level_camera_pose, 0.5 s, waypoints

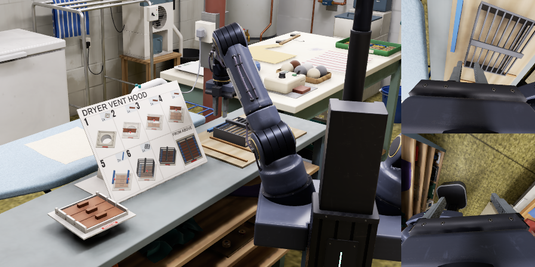R 791 576 1814, 0 100 0, 99 0 -17, 110. L 89 730 1977, 0 100 -1, 87 0 -50, 28. Base. Camera 1690, 1 38 92, 100 -2 0
R698644703500600500599500483110 L522682744500600499587500450028 B500500500

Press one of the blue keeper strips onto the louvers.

L523686766500600500579500439028 B500500499
